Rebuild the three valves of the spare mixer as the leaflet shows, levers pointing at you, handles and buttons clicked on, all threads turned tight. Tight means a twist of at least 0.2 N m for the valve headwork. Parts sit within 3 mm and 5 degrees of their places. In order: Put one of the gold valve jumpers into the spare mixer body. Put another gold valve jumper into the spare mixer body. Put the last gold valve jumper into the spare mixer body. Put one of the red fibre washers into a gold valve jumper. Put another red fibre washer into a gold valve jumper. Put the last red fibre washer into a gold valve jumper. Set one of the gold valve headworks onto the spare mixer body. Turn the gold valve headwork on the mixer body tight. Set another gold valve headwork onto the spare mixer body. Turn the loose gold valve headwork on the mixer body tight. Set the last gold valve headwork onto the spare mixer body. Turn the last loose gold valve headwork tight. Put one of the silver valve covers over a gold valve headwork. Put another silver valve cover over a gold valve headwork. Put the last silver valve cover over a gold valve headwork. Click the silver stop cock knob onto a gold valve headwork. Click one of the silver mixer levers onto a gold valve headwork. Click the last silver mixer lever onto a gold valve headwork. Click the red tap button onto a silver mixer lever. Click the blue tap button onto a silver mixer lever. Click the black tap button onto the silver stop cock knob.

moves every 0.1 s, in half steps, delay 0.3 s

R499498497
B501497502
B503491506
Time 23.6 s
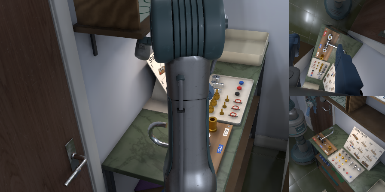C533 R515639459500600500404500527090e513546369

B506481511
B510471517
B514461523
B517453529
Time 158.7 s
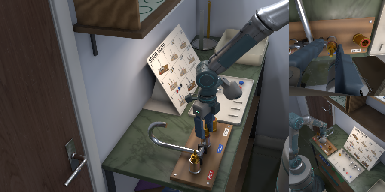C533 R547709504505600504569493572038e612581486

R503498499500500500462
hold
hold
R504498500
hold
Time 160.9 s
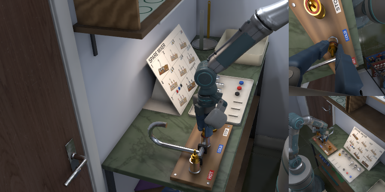C533 R546709498503600493536493407024e612581486

R489498508501620503500
R490498511502620501500
R494498513502620501500
R496498513502620501500
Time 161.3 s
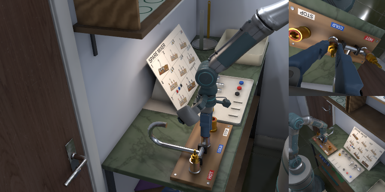C533 R543709498497600493455493411024e613581486

R499500515502620501500
R501500516502622501500
R505500516503622499500
R508500515503620499500
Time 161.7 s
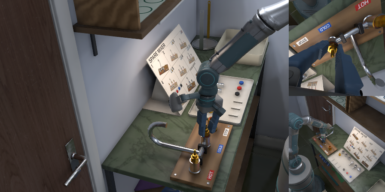C533 R541709500494600497404493474024e613580486

R512500513503620499500
R513500511503620499500
R513500509501606498500
R511500505501564498500
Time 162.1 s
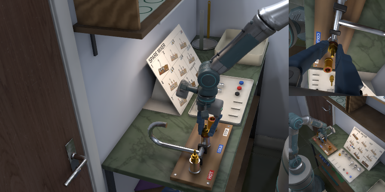C533 R542709502494600503417493555024e613580486

R507498504501524498500
hold
hold
R504498502501498498514
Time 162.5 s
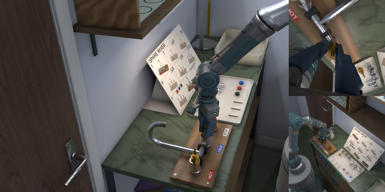C533 R543709504497600506472493596024e613580485

hold
hold
hold
hold
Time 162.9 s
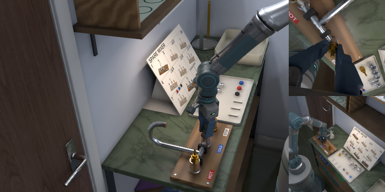C533 R543709504498600506474493596025e613580485

hold
R502498501
R503498504
R501498503500494500500
R499498502500476500500
R494498499499450502500
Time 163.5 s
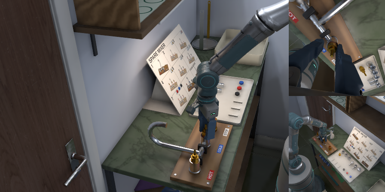C533 R543709504499600507473493596038e613581485

R490498497499418502500
R487498494500396500500
R488496487502384501500
R491496482499380502500
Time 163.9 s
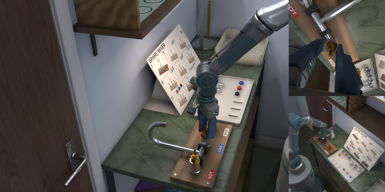C533 R543709505497600506457493590038e612581486

R498496481499378502500
R501498480499378502500
R505498480500378500500
R510498480500378500500
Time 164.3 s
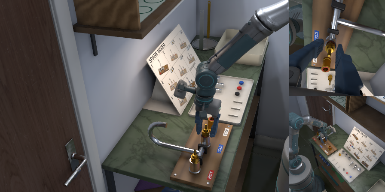C533 R540709503494600503407493535038e612581486

R513498482498380499500
R517498484497380501500
R519496489498380499500
R521496493498378499500
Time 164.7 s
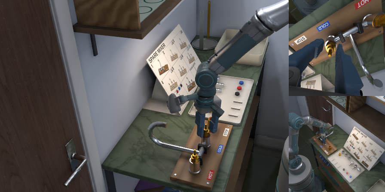C533 R540709499494600498412494453038e612581486

R520498496498378499500
R522498500498378499500
R522498504500380500500
R521498508500380500500
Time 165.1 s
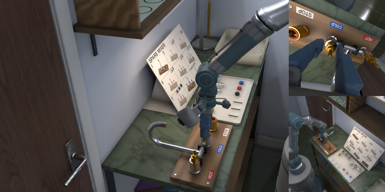C533 R543709496498600494476494403038e613581486

R519498512500378500500
R515498514500378500500
R512496517501378498500
R508496520501380498500
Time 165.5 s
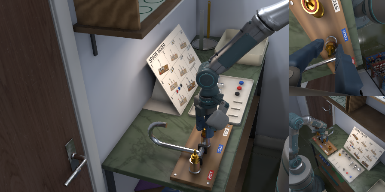C533 R547709497504600494556493418038e613581486

R504498520501380498500
R500498518500380500500
R495498515500378500500
R492498512500392500500
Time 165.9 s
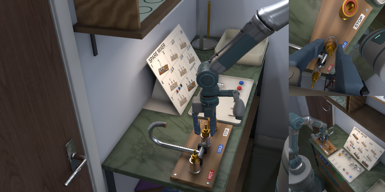C533 R549709500507600499599493488038e613581486

R491498504500434500500
R494498499
R497496496502498501500
hold
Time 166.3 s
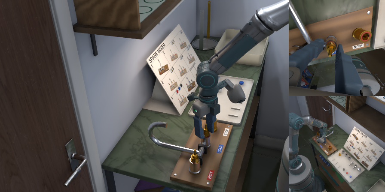C533 R548709504506600504577493564038e612581486

hold
hold
R503498499
R503498499500500500462
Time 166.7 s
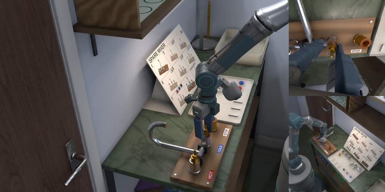C533 R547709504505600505569493572038e612581486

hold
hold
hold
hold
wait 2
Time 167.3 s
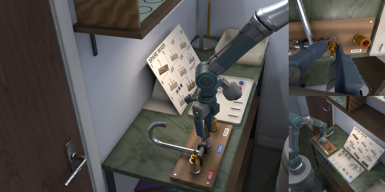C533 R547709504505600505569493572025e612581486

hold
R504498497499506502500
R504498496499526502500
R505498494499552502500
R507498490499582502500
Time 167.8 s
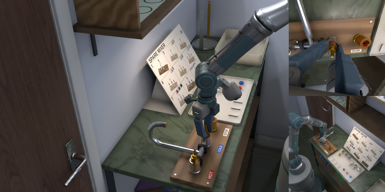C533 R547709503506600506570492571025e612581486

R506498487499604502500
R504498487499616502500
R501498485498618504500
R498498486500620504500
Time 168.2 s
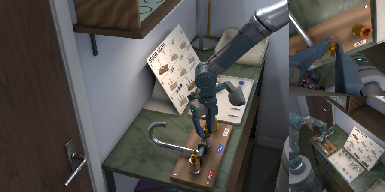C533 R548709502507600503593492536025e611581486

R496498487501620503500
R492498489501622503500
R491498491500622504500
R487498494502622505500
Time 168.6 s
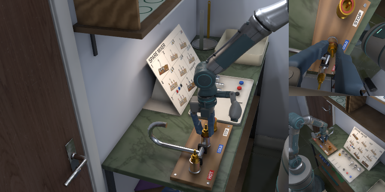C533 R548709500508600497589492456025e611581486

R488498496503620504500
R487498500504620502500
R487498503504620502500
R487498507504620502500
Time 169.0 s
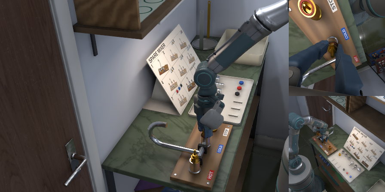C533 R546709498503600492526492404025e611581487

R489498508504620500500
R492498512504622500500
R496498513504622500500
R497498514505620498500
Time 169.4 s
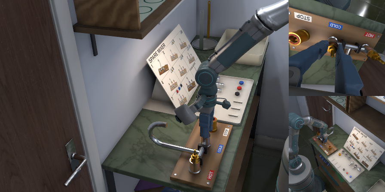C533 R543709498497600492446491416025e612581487

R501498516504620497500
R504498515504620497500
R508498515502620496500
R511498514502620496500
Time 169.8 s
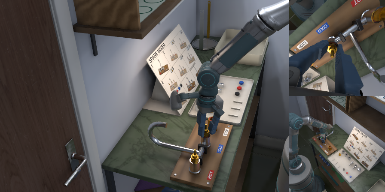C533 R541709500492600498401492485025e613580486

R513498511500622496500
R515498510499622497500
R515498505499608497500
R512498504499564497500
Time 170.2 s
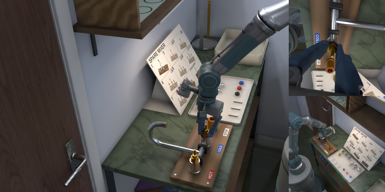C533 R542709503493600505423492563025e614580485

R506498501499524497500
hold
hold
R504498500496500498513
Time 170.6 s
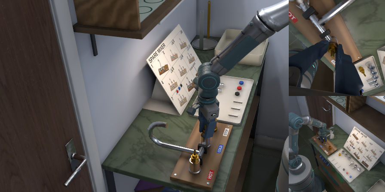C533 R543710504497600508473492596025e613580485

hold
hold
R504498500498498499500
hold
hold
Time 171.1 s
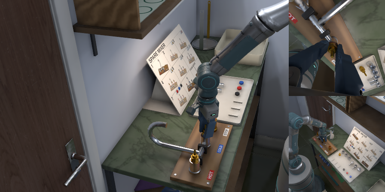C533 R543710504498600508474492596025e613581485

hold
hold
hold
hold
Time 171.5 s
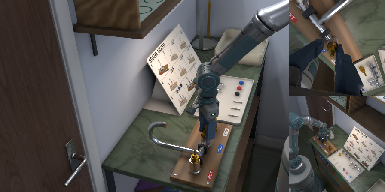C533 R544710504498600507473493596038e613581485

hold
R502498501
R501498503
R498498504500486500500
R496498503500464500500
R492498498500432500500
R487496494499406502500
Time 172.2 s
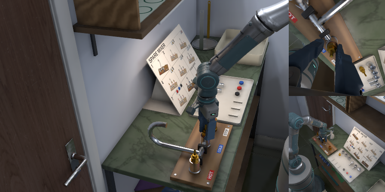C533 R543710505498600507472493596038e612581486

R487496489499388502500
R491496487499382502500
R496498482500380500500
R499498479500378500500
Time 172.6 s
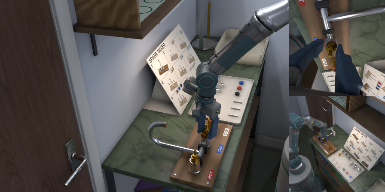C533 R541710504495600505429493570038e612581486

R504498479500378500500
R508496479497378501500
R512496481497380501500
R514498485497380501500
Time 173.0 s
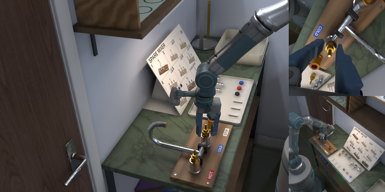C533 R540710501494600500400494494038e612581486

R517498488500378500500
R519498489500378500500
R521498493500378500500
R521498497498380499500
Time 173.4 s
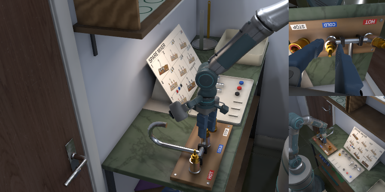C533 R542710497496600495438493422038e612581486

R523498503498380499500
R521498506498378499500
R520496510500378500500
R518496513501378498500
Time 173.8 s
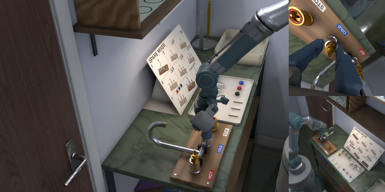C533 R545710496501600493518493402038e612581486

R514498516501380498500
R509498518501380498500
R505498521500380500500
R502498519500378500500
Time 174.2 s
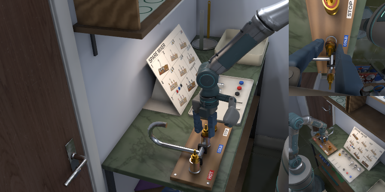C533 R549710498506600496585493448038e613581486

R497498519500378500500
R491496513500380500500
R489496508502412501500
R494498499502458501500
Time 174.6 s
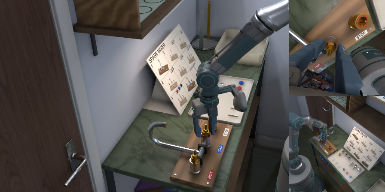C533 R549710502507600502595493529038e612581486

R497498496
hold
hold
R503498499500500500462
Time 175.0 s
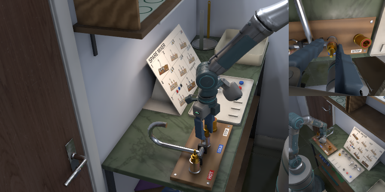C533 R547710503505600505569493572038e612581486

hold
hold
hold
hold
hold
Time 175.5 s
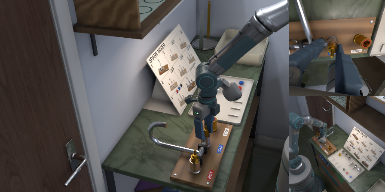C533 R547710503505600505569493572030e612581486

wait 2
R503496499499508502500
R504496497499526502500
R505496494499550502500
R504496491499580502500
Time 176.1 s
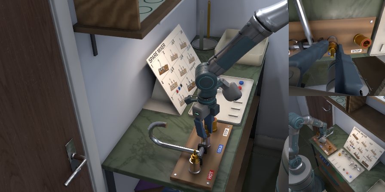C533 R547710503506600506569492572025e611581486

R506496487499604502500
R503496486499616502500
R500496487500620504500
R497496487500622504500
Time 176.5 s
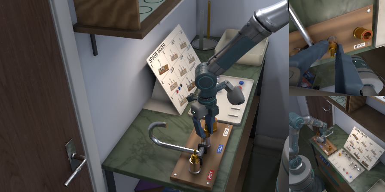C533 R547710502507600504589492546025e611581486

R495496488500622504500
R492496489500622504500
R491496491501620503500
R489496495503620504500
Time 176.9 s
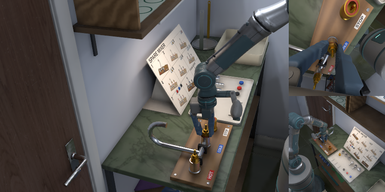C533 R548710500508600498594492466025e611582486

R487498498503622504500
R488498501504622502500
R487498503504620502500
R490498506504620502500
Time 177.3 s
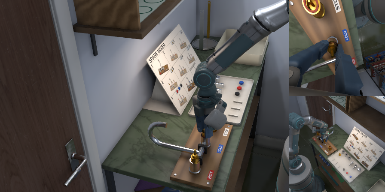C533 R546710498504600492537491407025e611581487

R491498509504622500500
R492498512504622500500
R496498513505620498500
R497498514504620497500
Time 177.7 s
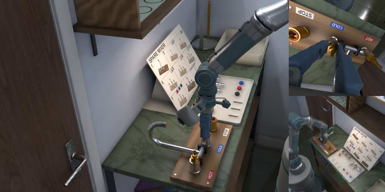C533 R543710498497600492455491411025e612581487

R502498514504620497500
R504498515504620497500
R506498514502620496500
R510498512502622496500
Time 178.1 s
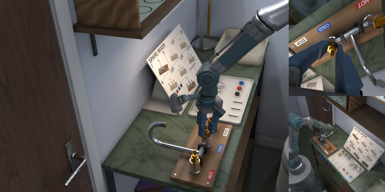C533 R541710500492600497404492475025e613581486

R513498511499622497500
R513498509499622497500
R515498505499608497500
R510498503499566497500
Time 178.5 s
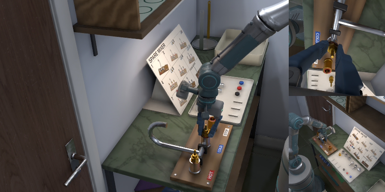C533 R541710503493600504417492555025e613580486

hold
hold
R503498499498500499513
hold
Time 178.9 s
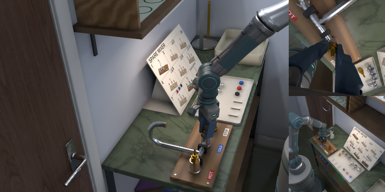C533 R543710504497600508472492596025e613581485

hold
hold
hold
hold
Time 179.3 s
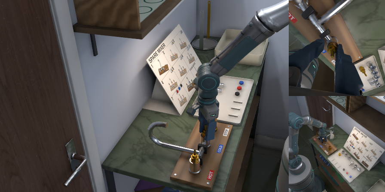C533 R543710504498600508473492596038e612581485

R503498499
R502498501
R501498503
R498496504500484500500
R496496503500464500500
R492496498500432500500
R489498495499406502500
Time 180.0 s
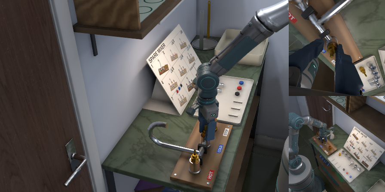C533 R543710504498600507473493596038e612581486

R487498489501388503500
R491498487501382503500
R494496481501380503500
R498496481501378503500
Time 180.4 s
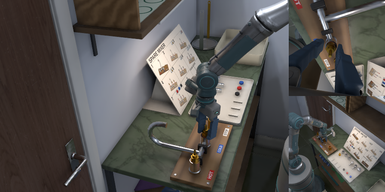C533 R541710504496600506436493577038e612581486

R504496479498378504500
R508498479498378504500
R512498481497378501500
R515498483497378501500
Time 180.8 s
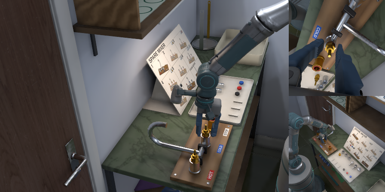C533 R539710501492600501400491505038e612581486

R518498487497380501500
R521498490497380501500
R521498493497378501500
R521496497496378500500
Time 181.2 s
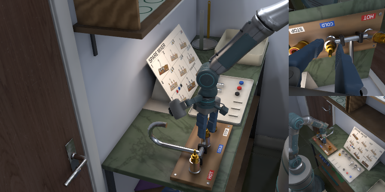C533 R541710497493600493431490428038e613581486

R523496503496378498500
R521496506496380498500
R520498510499378497500
R518498513499378497500
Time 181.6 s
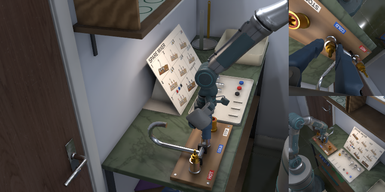C533 R545710496500599489507489401038e612581487

R514498516499378497500
R511498519499380497500
R507498521499380497500
R503498521501380498500
